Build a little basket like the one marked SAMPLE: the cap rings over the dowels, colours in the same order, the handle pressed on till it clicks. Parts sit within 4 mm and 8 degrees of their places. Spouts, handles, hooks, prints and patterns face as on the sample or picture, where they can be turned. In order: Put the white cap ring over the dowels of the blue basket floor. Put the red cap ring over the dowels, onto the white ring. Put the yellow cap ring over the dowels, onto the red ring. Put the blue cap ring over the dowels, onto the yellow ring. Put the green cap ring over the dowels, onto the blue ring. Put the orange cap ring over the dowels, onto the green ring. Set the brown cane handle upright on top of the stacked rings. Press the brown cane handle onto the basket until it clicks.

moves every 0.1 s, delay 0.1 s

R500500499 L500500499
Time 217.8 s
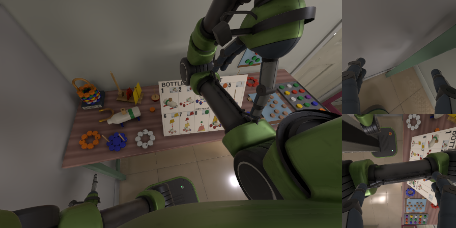C556 R540550306500600500473500596126t500425646i512574647m488574647e526574351 L391704262443568545532468589126t500575645i512426647m488426647e492643250

R500498499 L500498499
R500495499e500496500 L500495499e500496499
R500490498e500491500 L500490499e500491499
R500485498e500486500 L500485499e500484499
R500480498e500481500 L500480499e500479499
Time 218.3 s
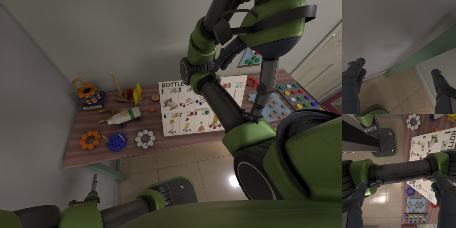C556 R540549306500600500473500596126t500425646i512574647m488574647e526574351 L391704262443568545532468589126t500575645i512426647m488426647e493643250

R500474499e500476500 L500475499e500475499
R500469499e500470500 L500470499e501472499
R500466499e500467501 L500466499e502471500
R500468498e500469500 L500468500e502471499
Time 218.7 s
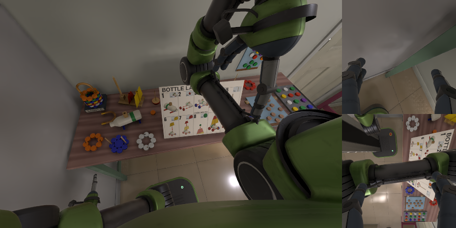C556 R540549306500600500473500596126t500425646i512574647m488574647e526573352 L391703262443568545532468589126t500575645i512426647m488426647e493642250

R500469498e500470500 L500469500e501471499
R500471498e500472500 L500471500e501471499
R500471499e500472500 L500471499e500471500
R500471499e500472500 L500471499e500471500
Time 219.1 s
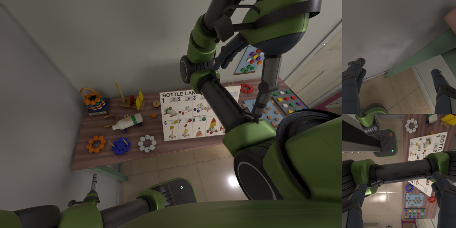C556 R540548306500600500473500596126t500425646i512574647m488574647e526573352 L390703262443568545532468589126t500575645i512426647m488426647e493642250

R500470499e500471500 L500470499e500471500
R500471499e500472500 L500471499e500471500
R500471498e500472500 L500471499e500471500
R500470498e500471500 L501471499e500471500
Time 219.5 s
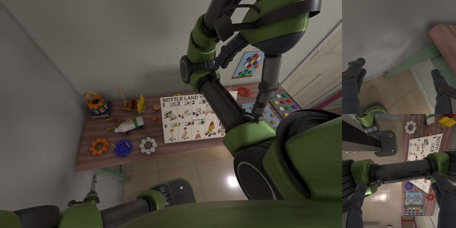C556 R540548306500600500473500596126t500425646i512574647m488574647e526573352 L390703262443568545532468589126t500575645i512426647m488426647e493642250

R500471498e500472500 L500471499e500471500
R500470499e500472500 L500471499e501471499
R500472499e500473500 L500472499e500472499
R500471499e500472500 L500471499e501472499
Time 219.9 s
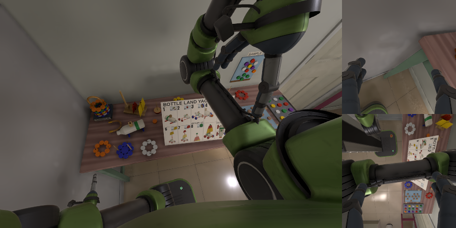C556 R540548306500600500473500596126t500425646i512574647m488574647e526574352 L391703262443568545532468589126t500575645i512426647m488426647e493643250

R500473498e500474500 L500473499e500472499
R500472498e500473500 L500472499e500472499
R500472498e500473500 L500472499e500472499
R500472498e500473500 L500472499e500472499
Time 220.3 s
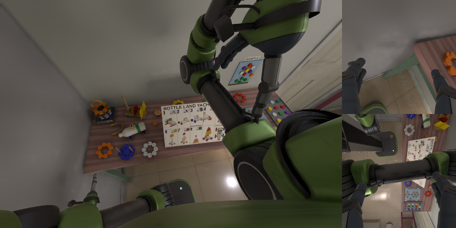C556 R540548306500600500473500596126t500425646i512574647m488574647e526573352 L391703262443568545532468589126t500575645i512426647m488426647e493642250

R500471499e500472500 L500471499e501472499
R500472499e500474500 L500473499e500472499
R500472499e500473500 L500472499e500472499
R500472498e500473500 L500472499e500472499
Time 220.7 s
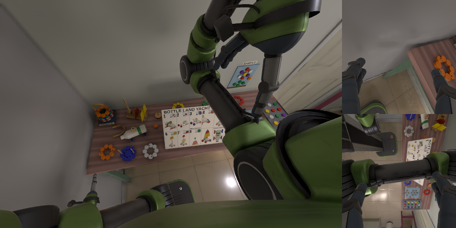C556 R540548306500600500473500596126t500425646i512574647m488574647e526573352 L391703262443568545532468589126t500575645i512426647m488426647e493642250

R500472498e500473500 L500471499e501472499
R500472498e500473500 L500472499e500472499
R500475498e500476500 L501475499e500472499
R500479498e501480499 L501480499e499474499
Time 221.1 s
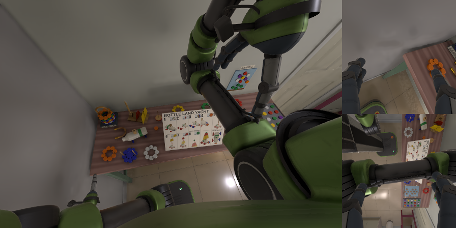C556 R540548306500600500473500596126t500425646i512574647m488574647e526574351 L390703262443568545532468589126t500575645i512426647m488426647e493644250

R500485499 L500485499e499481499
R500490499 Le499488499
L500495499
hold
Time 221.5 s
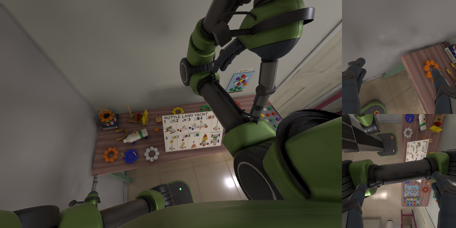C556 R540550306500600500473500596126t500425646i512574647m488574647e526575351 L391705262443568545532468589126t500575645i512426647m488426647e492643250

hold
hold
B500499500
B500494503
B501485507
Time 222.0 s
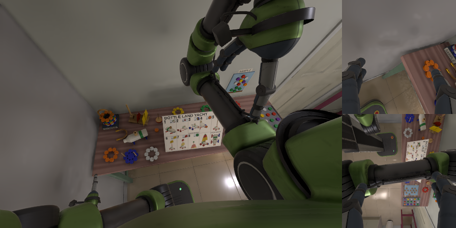C556 R540550306500600500473500596126t500425646i512574647m488574647e527574351 L391705262443568545532468589126t500575645i512426647m488426647e493643250

B501474512
L503498500 B502464516
B502455520
B503447523
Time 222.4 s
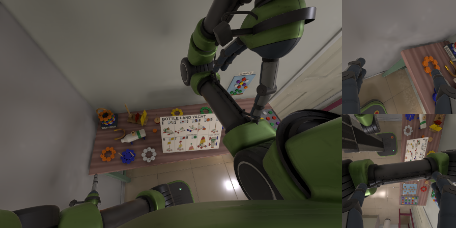C556 R540550306500600500473500596126t500425646i512574647m488574647e529575352 L392705263443568545532467589126t500575645i512426647m488426647e494642251

B504441525
B504437528
B504435529
B504435529
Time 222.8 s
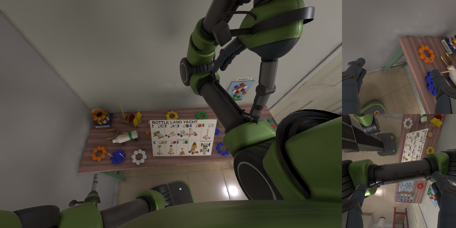C556 R540550306500600500473500596126t500425646i512574647m488574647e526575351 L391705262443568545532468589126t500575645i512426647m488426647e492643250

B505436528
B504439528
B504443526
B503449523
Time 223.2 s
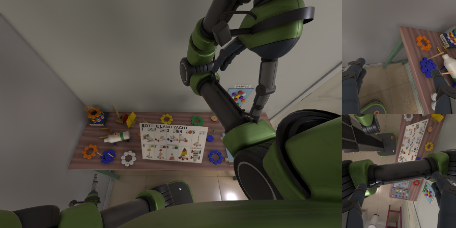C556 R540550306500600500473500596126t500425646i512574647m488574647e525574351 L390704262442568545532468589126t500575645i512426647m488426647e492643250

R497499497 B502457519
B501466515
B501476511
B501486506
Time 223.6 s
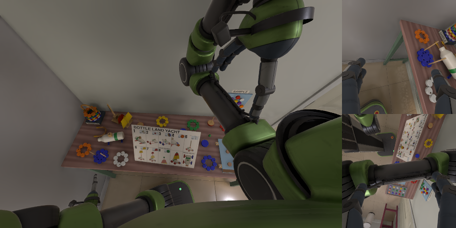C556 R539550306500600500473500596126t500425646i512574647m488574647e524574351 L389704262442568545532468589126t500575645i512426647m488426647e490643250

hold
hold
hold
hold
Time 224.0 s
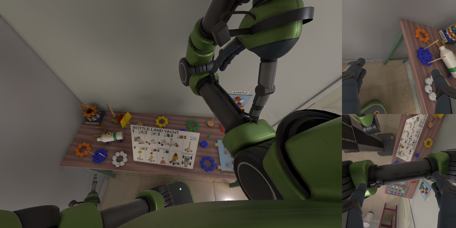C556 R540550306500600500473500596126t500425646i512574647m488574647e526574351 L391705262443568545532468589126t500575645i512426647m488426647e493643250

hold
hold
R507499501498497498500t500507500i500493500m500493500 L501500501500504499500t500492500i500508500m500508500
R510498503495495495500t500507502i500498501m500498501 L499501503499508497500t500492501i500504501m500504501
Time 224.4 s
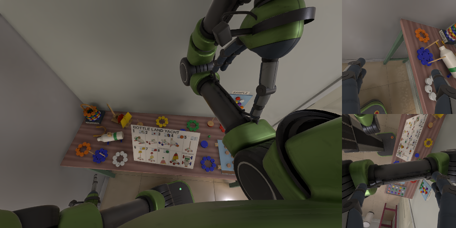C556 R540550306500600500473501596126t500427646i512572647m488572647e526575351 L390705262443568546532468589126t500573646i512428647m488428647e492643250

R517498507491491492500t500510503i500493502m500493502 L497503506498513495500t500490503i500507502m500507502
R522499509488488490500t500503499i500497499m500497499 L497504509497517493500t500496499i500504499m500504499
R527501512486485488500t500500498i500498499m500498499 L499505514496521493500i500503499m500503499
R531503513485484488500t500499498i500499499m500499499 L501504518495522493500t500500498i500501499m500501499
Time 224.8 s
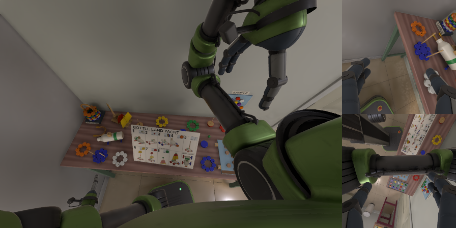C556 R547550309511599488462515591115t500434646i512566647m488566647e529580351 L390706266456573552545468583112t500564646i512435647m488435647e487647244

R533508515486483487500t500501500 L503504523494523494500t500497500i500502500m500502500
R535513517487482488500t500510502i500493501m500493501 L505503527493523495500t500487502i500510502m500510502
R537519519488481488500t500502500i500498500m500498500 L507503530492523497500t500497500i500501500m500501500
R538525520489480489500t500504501i500497501m500497501 L509503532492522498500t500504499i500499499m500499499
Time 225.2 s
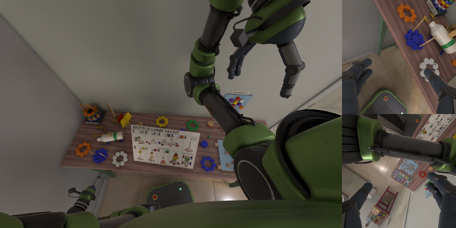C556 R558553314527594477449534579106t500439647i512562648m488562648e532592349 L392707274474579555563471572099t500557647i512440648m488440648e480650234

R540532522490479489500t500511501i500491501m500491501 L511503534491522499500t500507499
R541538524490479490500t500500499i500500499m500500499 L514503536491522499500
R542544525491478491500t500503500i500497500m500497500 L516502537492523501500
R542549526492478492500t500491498i500505498m500505498 L519503537492523502500
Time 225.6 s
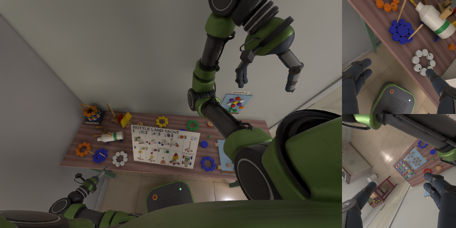C556 R572564322543587474437549561100t500442647i512559648m488559648e538610341 L396709286488585551579477557109t500564646i512437647m488437647e472653226

R541553526492478494500i500504499m500504499 L523503537493523504500
R539555525493478495500t500494499 L526504537493522506500
R538557525493478496500 L529505536494521508500
R537558524494478496500 L530507535494520510500
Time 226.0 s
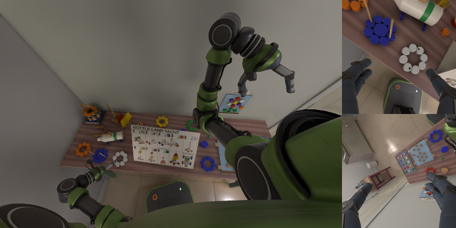C556 R585581331554581478428558539110t500436646i512563647m488563647e545629328 L404710298495589546592486537110t500564646i512437647m488437647e465654222

R535560523494479496500 L528510534495519512500
R534561522494479497500 L525514533496518512500
R533562520494479497500 L518516527497515510500
R532562519494479498500 L512515521498512508500
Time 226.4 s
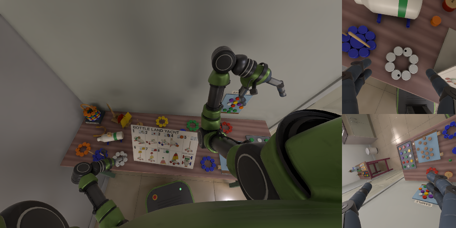C556 R596601339561578485424563517110t500436646i512563647m488563647e551644309 L412715309492590542598500519110t500564646i512437647m488437647e459655220

R531563518494479497500 L506510512
R530563518494479497500
R530565517495479496500
R529565515495478496500 L500500499
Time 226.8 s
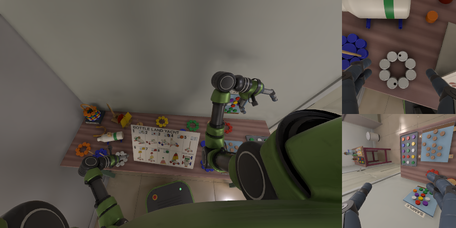C556 R606621346566575494425566495110t500436646i512563647m488563647e554653288 L414717312491590542599504512110t500564646i512437647m488437647e457655221

R528565514495478496500
R526562512496479495500
R521552510497482495500
R516540507498486496500
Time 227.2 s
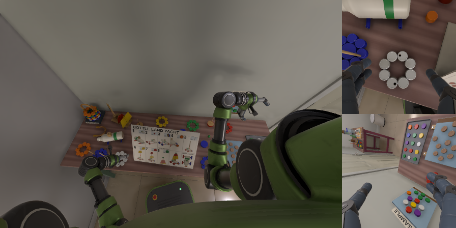C556 R615641351570571505432568475110t500436646i512563647m488563647e554656269 L414717312491590542599504513110t500564646i512437647m488437647e457655221

R509523504499491498500
hold
hold
hold
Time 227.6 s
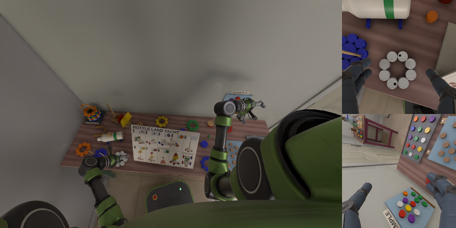C556 R617647352570570509435569469110t500436646i512563647m488563647e554656264 L414717312491590542599504513110t500564646i512437647m488437647e457655221

hold
hold
hold
R500499498
R501498497 L500499498
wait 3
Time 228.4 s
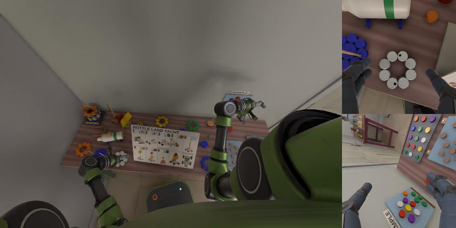C556 R617647352570570510435569469110t500436646i512563647m488563647e554656264 L414717312491590542599504513110t500564646i512437647m488437647e457655221

hold
L499502499
L499504499
L499506500
L499507500
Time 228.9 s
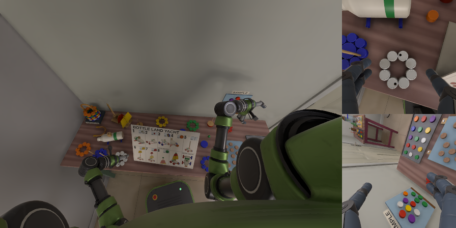C556 R617647352570570510435569469110t500436646i512563647m488563647e554656264 L413718312491590542599504513110t500564646i512437647m488437647e457655221

L499507500
L499507500
L499507500
L499507500
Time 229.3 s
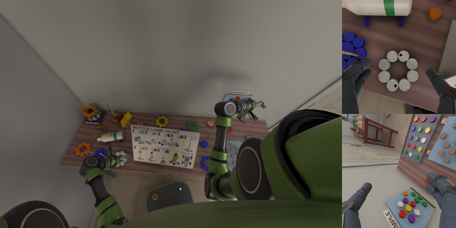C556 R617647352570570510435569469110t500436646i512563647m488563647e554656264 L413721312491590542599504512110t500564646i512437647m488437647e456655222

L500507499
L500507499
L500507499
L500507499
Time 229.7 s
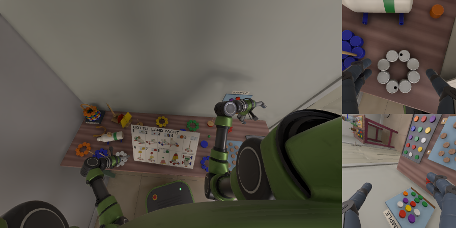C556 R617647352570570510435569469110t500436646i512563647m488563647e554656264 L413723312491590542599504512110t500564646i512437647m488437647e456655223

L500507499
L500507499
L499507500
L499507500
